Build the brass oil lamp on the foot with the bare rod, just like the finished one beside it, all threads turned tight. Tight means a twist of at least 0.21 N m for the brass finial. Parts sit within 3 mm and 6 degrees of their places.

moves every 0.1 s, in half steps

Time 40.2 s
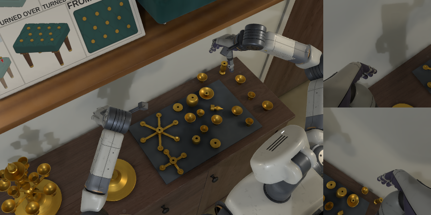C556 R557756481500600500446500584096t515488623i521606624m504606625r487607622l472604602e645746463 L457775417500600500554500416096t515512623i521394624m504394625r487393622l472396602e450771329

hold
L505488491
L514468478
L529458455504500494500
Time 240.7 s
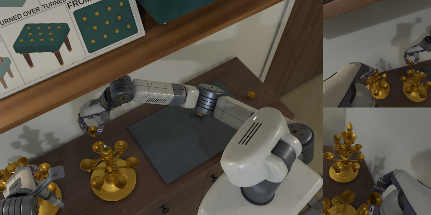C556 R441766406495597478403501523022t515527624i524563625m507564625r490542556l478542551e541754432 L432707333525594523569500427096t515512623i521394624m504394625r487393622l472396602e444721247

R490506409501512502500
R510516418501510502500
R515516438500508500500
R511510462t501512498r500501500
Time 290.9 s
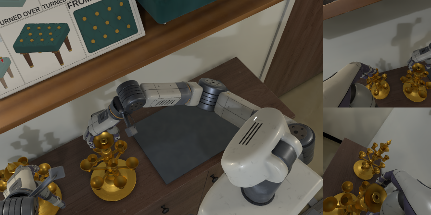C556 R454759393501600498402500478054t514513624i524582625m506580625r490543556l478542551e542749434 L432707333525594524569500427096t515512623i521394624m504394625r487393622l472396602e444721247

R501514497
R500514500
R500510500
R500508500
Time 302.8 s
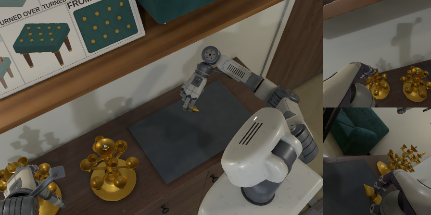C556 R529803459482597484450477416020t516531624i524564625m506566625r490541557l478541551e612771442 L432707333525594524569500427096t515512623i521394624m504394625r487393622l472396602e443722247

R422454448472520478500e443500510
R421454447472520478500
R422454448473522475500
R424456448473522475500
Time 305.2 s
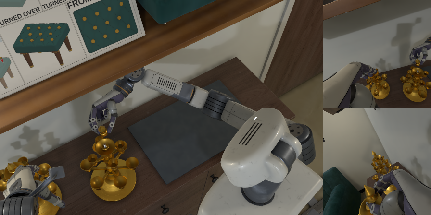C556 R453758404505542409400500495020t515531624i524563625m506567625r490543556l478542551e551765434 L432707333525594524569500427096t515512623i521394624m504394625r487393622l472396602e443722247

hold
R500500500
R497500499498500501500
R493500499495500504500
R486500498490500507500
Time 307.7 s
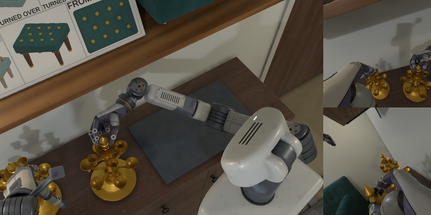C556 R454761394501529404401489496020t515530624i523563625m506566625r490543556l478542551e555776428 L432707333525594524569500427096t515512623i521394624m504394625r487393622l472396602e444721247

hold
hold
hold
Re505494511
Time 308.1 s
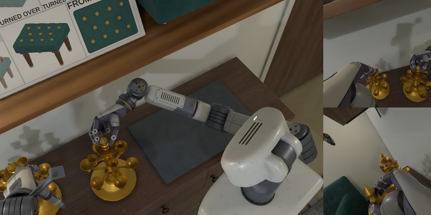C556 R454762394501529404401489496020t515530624i523563625m506566625r490543556l478542551e555776427 L432707333525594524569500427096t515512623i521394624m504394625r487393622l472396602e444721247

Re509482524
Re515470535
Re515464537
Re513462536
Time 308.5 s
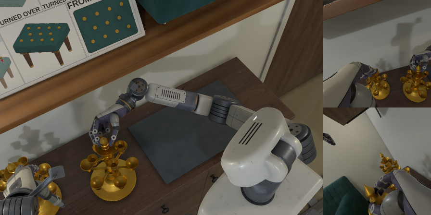C556 R454762394501529404401489496020t515530624i523563625m506566625r490543556l478542551e557771433 L432707333525594524569500427096t515512623i521394624m504394625r487393622l472396602e443722247

R500500500e511470528
Re504484513
hold
hold
hold
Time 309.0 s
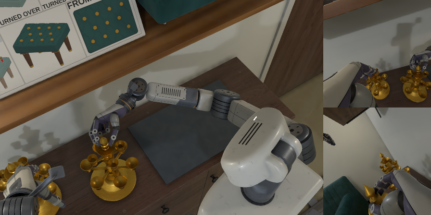C556 R454762394501529404401489496020t515530624i523563625m506566625r490543556l478542551e558767437 L432707333525594524569500427096t515512623i521394624m504394625r487393622l472396602e443722247

R502502499t502525491i499490497m500485494
Rt503529488i498488496m500484493
R502504499t503531487i498487495m499482492
R499504498t502524492i499490497m499486495
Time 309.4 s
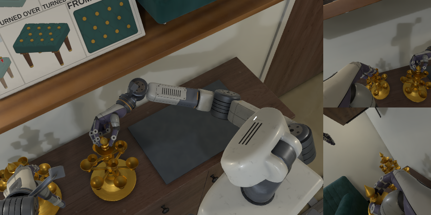C556 R455762394501529404401489496018t514531624i523562624m507566624r490543556l478542551e558767436 L432707333525594524569500427096t515512623i521394624m504394625r487393622l472396602e443722247

Rt501508498i500497499m500495498
Rt500499500i500502500m501501500
Rt500497500i500504500m500503500
R501502497t500495500i500505500m500505500
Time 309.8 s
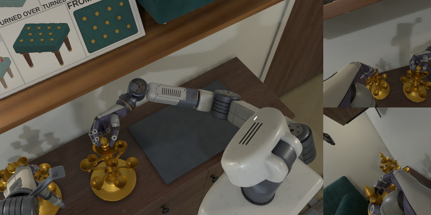C556 R454762394501529404401489496024t515528624i524565624m506569625r490543556l478542551e558767436 L432707333525594524569500427096t515512623i521394624m504394625r487393622l472396602e443722247

Rt500489500i500511501m500509500r500498504l500499504
Ri500512501m500506500r500499504l500499503
Rt500494500i500507501r500498507l501498506
Ri500501500l500500503
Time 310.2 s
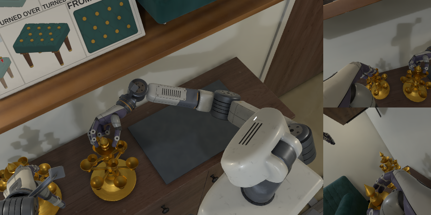C556 R455763394501529404401489496042t514519624i524576625m506575625r490541562l478540556e558768436 L432707333525594524569500427096t515512623i521394624m504394625r487393622l472396602e443722247

Rr500500503l500500503
Rr500500502l500500502
R500498500504502500500r500500502
R500498500511504499500
R500496500521506497500r500500502l501500501
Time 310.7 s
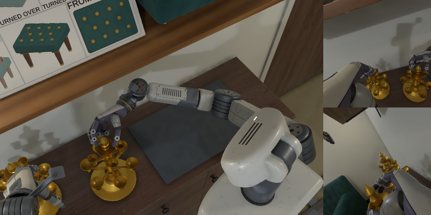C556 R454763394500532405401489496042t514518624i524575625m506575625r490541565l478540558e559767437 L432707333525594524569500427096t515512623i521394624m504394625r487393622l472396602e443722247

R501496497530508492500
R501494497536512492500
R500494496539512493500l500499501
R500494496540512492500e505432533
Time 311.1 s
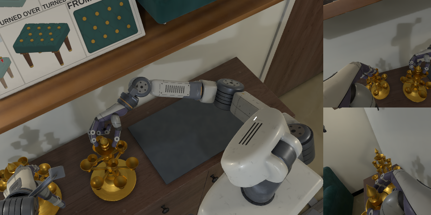C556 R454763394496552415400494501042t515518624i524575625m506575625r490541566l479540559e561758443 L432707333525594524569500427096t515512623i521394624m504394625r487393622l472396602e443722247

R500494496540512492500
R501494497540512492500
R500494496539512493500
R500494496540512490500
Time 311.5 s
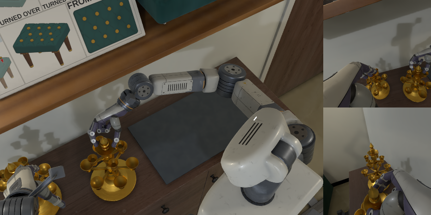C556 R454762394493573432400498508042t515518624i524575625m506575625r490541566l479539560e560745448 L432707333525594524569500427096t515512623i521394624m504394625r487393622l472396602e443722247

R499496494540512490500
R499496494539512493500
R499496494539510493500
R499496494540510492500
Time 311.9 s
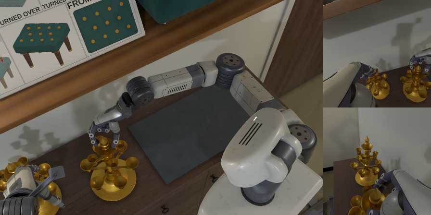C556 R454762393493588454401501516042t515518624i524575625m506575625r490541566l479539560e556733448 L432707333525594524569500427096t515512623i521394624m504394625r487393622l472396602e443722247

R497496495540512492500
R498498492540512492500
R498498492538512491500e465442477
R498498492538510491500
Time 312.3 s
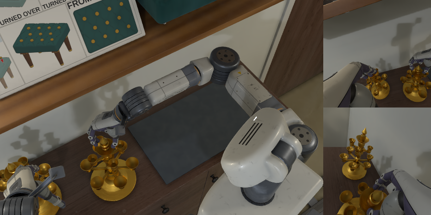C556 R454762393496598479403501524042t515518624i524575625m506575625r490541566l479539560e549722444 L432707333525594524569500427096t515512623i521394624m504394625r487393622l472396602e443722247

R497498495536510492500
R498498496528508493500
R500498496518502496500t500504500i500496500m500496500
R502500499508482498500
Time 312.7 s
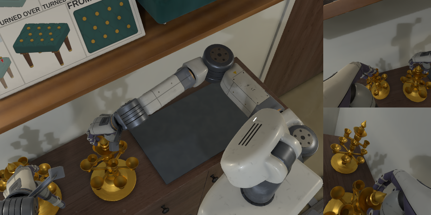C556 R454762393500600499404500529040t515519624i524574625m506575625r490541566l479539560e543715439 L432707333525594524569500427096t515512623i521394624m504394625r487393622l472396602e443722247

R500500500503458501500t501500500i500500501m500499500
R501502502500432500500t501508499i500497500m500498500r500500499l500500499
R501502502500414500500t500501500i500499500l501500500
R500500500500402500500t500507499i499495499m500496499l500500499
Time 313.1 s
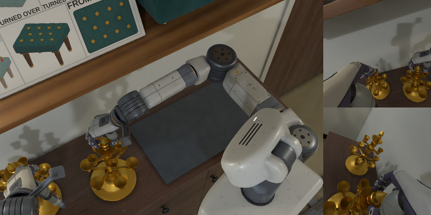C556 R454762393500600500400500490031t515525624i524571625m506571625r490541566l479539559e547719442 L432707333525594524569500427096t515512623i521394624m504394625r487393622l472396602e443722247

R498498501500398500500t500498501i500501500m500500501l500500501
R497500499500398500500i500501500
R500502500500396500500m500501501r500500501e466538474
R500500500498394501500t500499500 Le503496496
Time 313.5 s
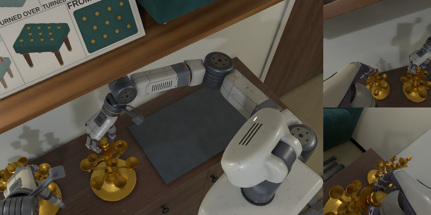C556 R454762393500600501429501429033t515523625i524571625m506571626r490541566l478539560e544727441 L432707333525594524569500427096t515512623i521394624m504394625r487393622l472396602e443722247

R500498500498392501500
R501502497500390500500t500506500i500495500m500494500e424494430
R499500498500388500500t500505500e419458414 Le498502501
R497498499502400499500t500505500m500494500
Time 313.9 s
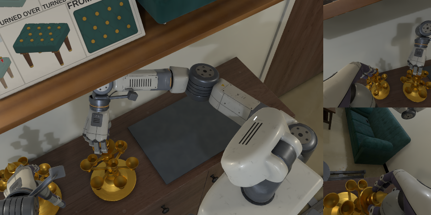C556 R454762393500600500494500400025t515527625i524567625m506567626r490540566l478539560e531726428 L432707333525594524569500427096t515512623i521394624m504394625r487393622l472396602e443722247

R498496501501422502500t500503499i500499500m500499499r500500499l501500499
R502498499t500511497i499496499m500495498r500500498l501501498
R501502502502510499500t501519494i499492498m500492496r500500497l501500497
R501502502502558499500t500521494r500500497e546508564
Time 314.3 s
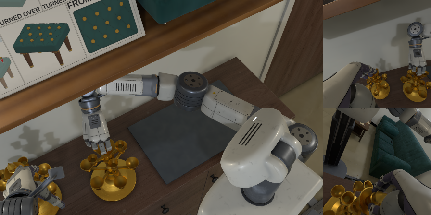C556 R454762393500600499525499403021t516528624i523564625m506564625r490541565l479539558e524723419 L432707333525594524569500427096t515512623i521394624m504394625r487393622l472396602e443722247

R501502502502596499500i499492498m499491497r500500497l500500497
R501502502503614501500t501519494r500500497e591502603
R500502500501618502500t502517495i499493498m499491497r500500497l501500498
R500502500501614502500t502514496i499494498m500493497r500500497l501501498e581466568
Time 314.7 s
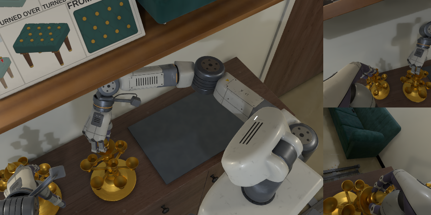C556 R454762393500600501457501410020t515530624i524564625m506564625r490540561l479539555e539723436 L432706333525594524569500427096t515512623i521394624m504394625r487393622l472396602e444721246

R498502501499606503500t502512497i499495499m500494498l500501498
R498502501498600501500t502511497i499496499m500495498r500501497l500500498
R498502501498594501500l500500498
R498502501500592500500m500495499l500501498
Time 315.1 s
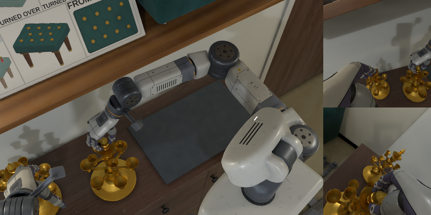C556 R454762393500600500410500457021t515529624i523565625m506565625r491541558l479540553e548713443 L432707333525594524569500427096t515512623i521394624m504394625r487393622l472396602e443722247

R498502501500590500500t502510498r499501498e494460487
R498502501500598500500e477504484
R498502501500606500500r499501499l500501499
R498502501500614500500t502509498i499496499r500502499
